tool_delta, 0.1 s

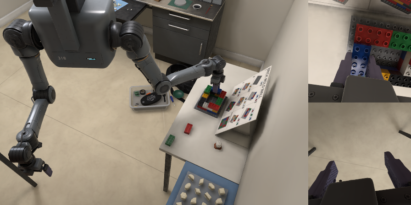R -578 1116 439, 0 100 0, -100 0 5, 94. L 384 1119 988, 13 99 -8, -50 0 -86, 30. Base. Camera 1193, -1 79 62, 100 1 0

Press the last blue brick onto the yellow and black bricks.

R500500500 L499500505500500500470 B500500500
